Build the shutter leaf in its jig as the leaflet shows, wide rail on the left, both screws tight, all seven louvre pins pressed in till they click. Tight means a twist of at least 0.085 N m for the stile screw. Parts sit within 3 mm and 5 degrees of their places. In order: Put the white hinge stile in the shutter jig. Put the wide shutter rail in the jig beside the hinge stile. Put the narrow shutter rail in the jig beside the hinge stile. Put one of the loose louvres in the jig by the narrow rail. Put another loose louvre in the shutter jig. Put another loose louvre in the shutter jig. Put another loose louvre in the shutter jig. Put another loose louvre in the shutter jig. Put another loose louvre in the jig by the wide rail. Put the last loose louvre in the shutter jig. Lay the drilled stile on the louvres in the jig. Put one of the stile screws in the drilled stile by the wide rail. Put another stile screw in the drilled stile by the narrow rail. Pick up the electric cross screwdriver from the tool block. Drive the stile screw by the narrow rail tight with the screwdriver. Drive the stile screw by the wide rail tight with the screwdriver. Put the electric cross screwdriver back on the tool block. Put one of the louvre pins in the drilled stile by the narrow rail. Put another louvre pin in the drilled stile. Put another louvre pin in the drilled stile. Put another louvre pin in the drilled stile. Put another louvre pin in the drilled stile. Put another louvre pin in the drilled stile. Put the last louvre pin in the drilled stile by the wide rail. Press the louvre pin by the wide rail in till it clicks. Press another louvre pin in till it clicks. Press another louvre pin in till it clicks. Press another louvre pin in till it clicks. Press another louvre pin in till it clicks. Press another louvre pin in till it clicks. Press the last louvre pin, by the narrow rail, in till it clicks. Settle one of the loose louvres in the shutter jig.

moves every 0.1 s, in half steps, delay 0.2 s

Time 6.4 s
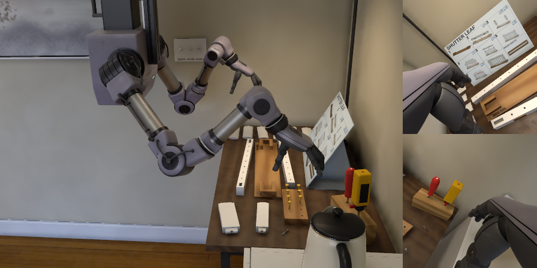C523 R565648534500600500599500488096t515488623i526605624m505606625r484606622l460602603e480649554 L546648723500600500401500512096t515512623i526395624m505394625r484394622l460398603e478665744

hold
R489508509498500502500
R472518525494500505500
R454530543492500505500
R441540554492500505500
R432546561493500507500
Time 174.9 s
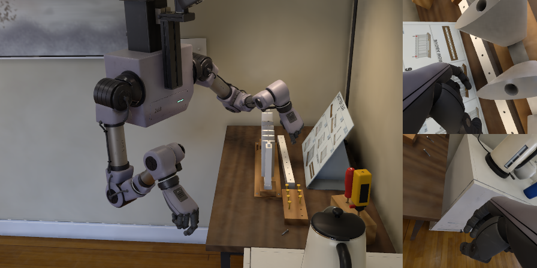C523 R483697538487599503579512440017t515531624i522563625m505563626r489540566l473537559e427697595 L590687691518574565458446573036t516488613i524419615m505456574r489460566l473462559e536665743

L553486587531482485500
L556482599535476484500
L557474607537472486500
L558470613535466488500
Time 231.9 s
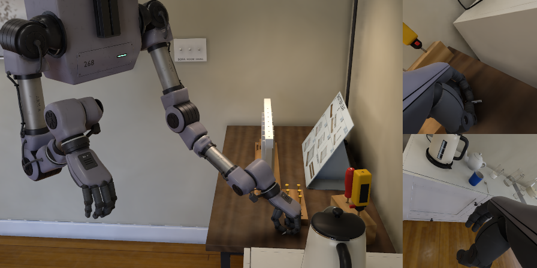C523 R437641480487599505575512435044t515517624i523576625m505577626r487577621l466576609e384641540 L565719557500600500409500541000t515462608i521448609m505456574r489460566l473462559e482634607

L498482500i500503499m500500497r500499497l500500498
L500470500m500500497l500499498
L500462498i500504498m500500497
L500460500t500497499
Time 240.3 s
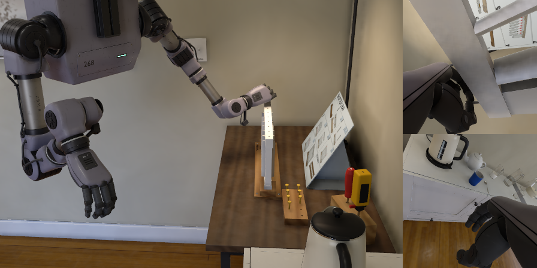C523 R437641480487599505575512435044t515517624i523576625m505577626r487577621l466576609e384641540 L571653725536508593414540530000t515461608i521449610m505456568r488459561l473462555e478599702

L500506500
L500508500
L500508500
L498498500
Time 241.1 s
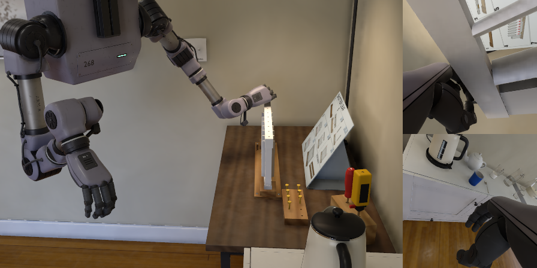C523 R437641480487599505575513435044t515517624i523576625m505577626r487577621l466576609e384641540 L571654726536509593413540530000t515461608i521449610m505456568r488459561l473462555e478599702

hold
L500492500
L500486500
L500486500
L500490500
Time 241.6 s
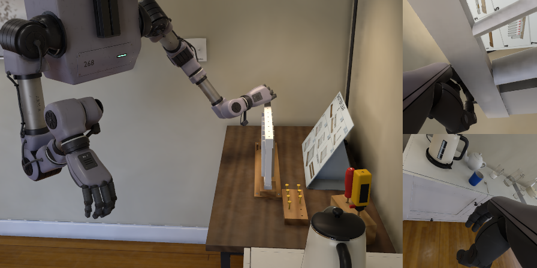C523 R437641480487599505575512435044t515517624i523576625m505577626r487577621l466576609e384641540 L571653725536509593413540530000t515461608i521449610m505456568r488459561l473462555e478598702

L500492500
hold
L500496500
hold
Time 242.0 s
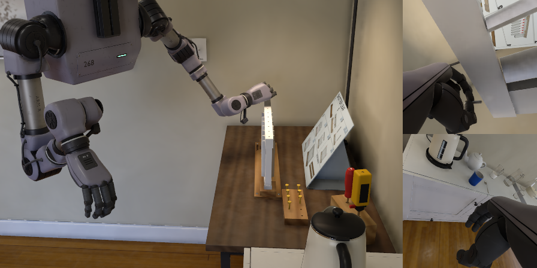C523 R437641480487599505575512435044t515517624i523576625m505577626r487577621l466576609e384641540 L571651725536509593413540530000t515461608i521449610m505456568r488459561l473462555e479595704

hold
hold
L500502500506500501500
L502504498513500505500
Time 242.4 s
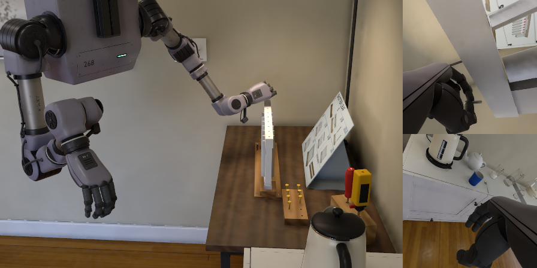C523 R437641480487599505575512435044t515517624i523576625m505577626r487577621l466576609e384641540 L571650725536509593413540530000t515461608i521449610m505456568r488459561l473462555e479595704

L502506498517500508500
L502506498517500508500
L502504498515500507500
L500504498511500505500
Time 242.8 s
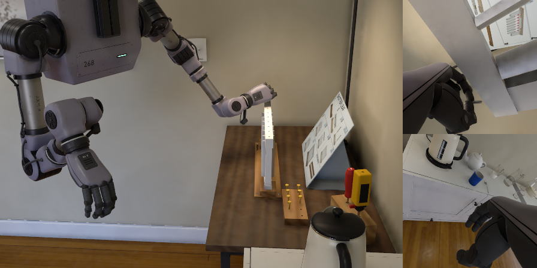C523 R437641480487599505575512435044t515517624i523576625m505577626r487577621l466576609e384641540 L571651725536502593412533533000t515461608i521449610m505456568r488459561l473462555e479597703

hold
L500500500502502502500
hold
hold
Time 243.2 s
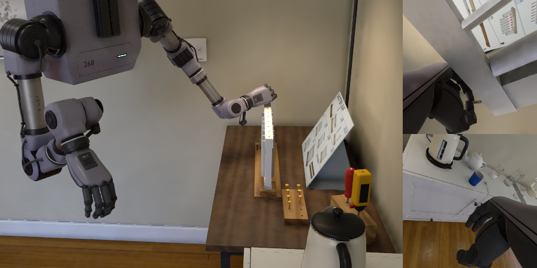C523 R437641480487599505575512435044t515517624i523576625m505577626r487577621l466576609e384641540 L571651725536497593411528535000t515461608i521449610m505456568r488459561l473462555e478599702

hold
L500498500496500498500
L500496502491500495500
L500494502489500491500
L498492502487498491500
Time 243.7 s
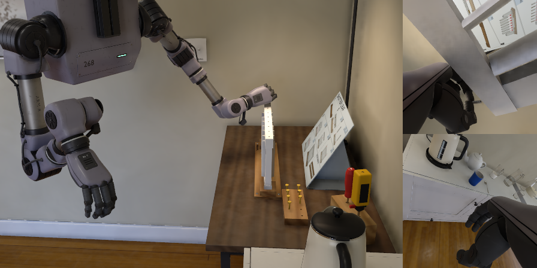C523 R437641480487599505575512435044t515517624i523576625m505577626r487577621l466576609e384641540 L571651725537498593411528536000t515461608i521449610m505456568r488459561l473462555e478599702

L498492502487498491500
L498494502489500493500
L498496500493500495500
L500496500496500496500
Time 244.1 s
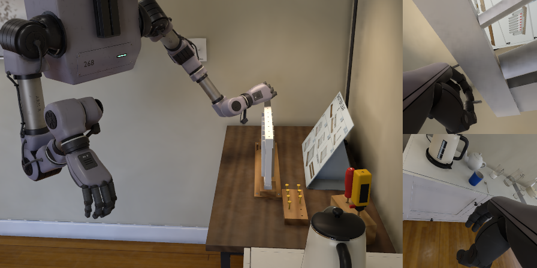C523 R437641480487599505575512435044t515517624i523576625m505577626r487577621l466576609e384641540 L571650725536504593413537532000t515461608i521449610m505456568r488459561l473462555e479597703

L502498500498500496500
L500498500498500498500
hold
hold
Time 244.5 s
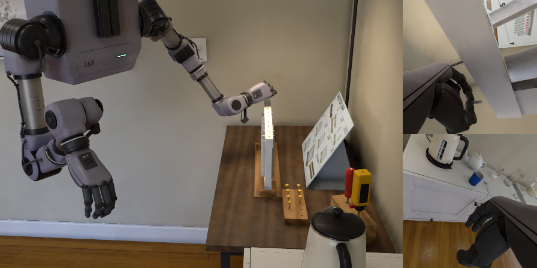C523 R437641480487599505575512435044t515517624i523576625m505577626r487577621l466576609e384641540 L571649725536506593414541531000t515461608i521449610m505456568r488459561l473462555e479596703

hold
L500502500
L500506500500500502500
L502510500502500504500
L502510500502500504500
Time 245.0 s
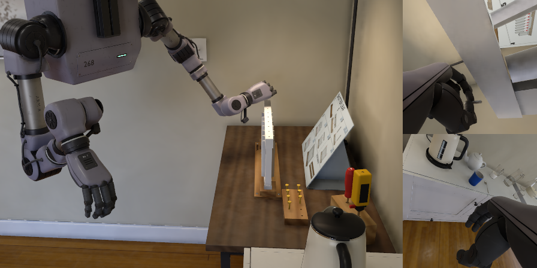C523 R437641480487599505575512435044t515517624i523576625m505577626r487577621l466576609e384641540 L571649725536507593414541531000t515461608i521449610m505456568r488459561l473462555e479596703

L500510500502500504500
L500510500
L500510500500500502500
L500508500
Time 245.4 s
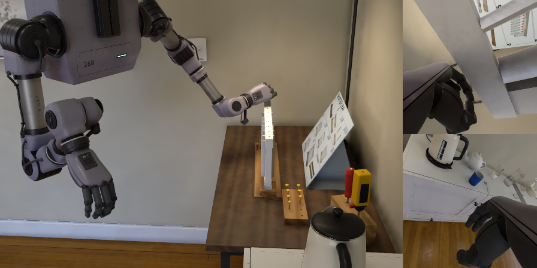C523 R437641480487599505575512435044t515517624i523576625m505577626r487577621l466576609e384641540 L571651725536506593413538531000t515461608i521449610m505456568r488459561l473462555e479598702

hold
hold
hold
hold
